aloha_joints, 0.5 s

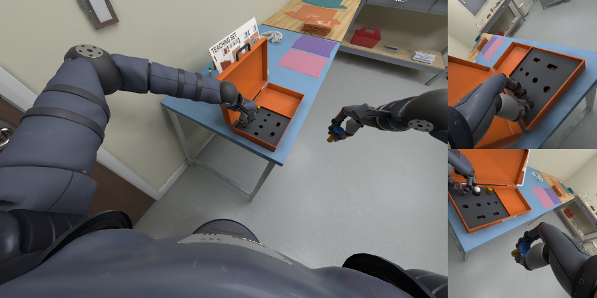R joints 99 79 -97 129 -115 65 -130, 470 -301 172, 0 0 -100, 100 8 0, 10, tips 15 32 125, 24 57 126, 6 56 125, -10 43 56, -22 42 51. L joints 95 21 -114 92 63 -37 47, 581 -19 65, 5 0 -100, -74 67 -4, 11, tips 15 -32 124, 24 -56 126, 7 -61 125, -10 -43 56, -22 -42 51. Torso joints 653. Base. Head 9 57. Camera 119 10 550, 53 8 -84, 15 -99 0
[1.658, 0.363, -1.989, 1.607, 1.094, -0.639, 0.816, 0.12, 0.015, -0.032, 0.124, 0.024, -0.056, 0.126, 0.007, -0.061, 0.125, -0.010, -0.043, 0.056, -0.022, -0.042, 0.051, 1.734, 1.386, -1.693, 2.246, -2.005, 1.137, -2.262, 0.10, 0.015, 0.032, 0.125, 0.024, 0.057, 0.126, 0.006, 0.056, 0.125, -0.010, 0.043, 0.056, -0.022, 0.042, 0.051, 0.653, 0.000, 0.000, 0.000, 0.150, 1.001]

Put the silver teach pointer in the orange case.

[1.649, 0.363, -1.990, 1.603, 1.083, -0.636, 0.819, 0.00, 0.017, -0.043, 0.121, 0.022, -0.049, 0.123, 0.007, -0.055, 0.123, -0.010, -0.044, 0.055, -0.021, -0.041, 0.051, 1.734, 1.386, -1.693, 2.247, -2.004, 1.137, -2.262, 0.00, 0.017, 0.042, 0.122, 0.022, 0.048, 0.123, 0.006, 0.054, 0.124, -0.010, 0.043, 0.056, -0.021, 0.041, 0.051, 0.653, 0.000, 0.000, 0.000, 0.151, 1.001]
